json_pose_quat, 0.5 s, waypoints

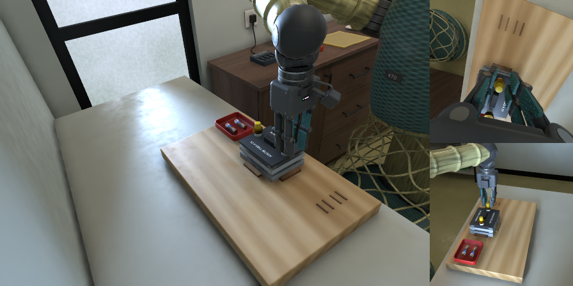R 695 183 131, 0 0 -100, 98 20 0, 26. Camera 982 591 504, -22 -77 -60, -93 35 -11
{"arm": {"position": [0.695, 0.183, 0.131], "rotation": [0.001, 0.634, 0.773, 0.002], "gripper": 0.026}}

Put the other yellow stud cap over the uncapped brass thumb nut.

{"arm": {"position": [0.695, 0.182, 0.173], "rotation": [0.001, 0.634, 0.773, 0.001]}}
